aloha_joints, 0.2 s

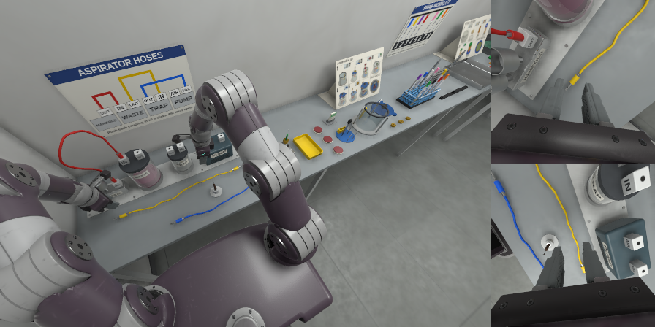R joints -11 41 3 100 13 26 100, 516 -79 213, 15 13 -98, 98 -18 13, 32. L joints 19 43 17 92 26 17 74, 517 315 151, 25 -5 -97, -87 -46 -20, 32. Torso joints 850. Base. Camera 8 -31 865, 50 -26 -83, -45 -89 0
[0.330, 0.746, 0.294, 1.607, 0.455, 0.300, 1.288, 0.34, -0.191, 0.719, 0.055, 1.744, 0.219, 0.455, 1.741, 0.34, 0.850, 0.000, 0.000, 0.000]

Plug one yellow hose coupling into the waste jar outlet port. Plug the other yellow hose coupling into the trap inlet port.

[0.287, 0.812, 0.218, 1.606, 0.051, 0.320, 1.593, 0.34, -0.183, 0.791, 0.057, 1.695, -0.074, 0.479, 1.955, 0.34, 0.850, 0.000, 0.000, 0.000]
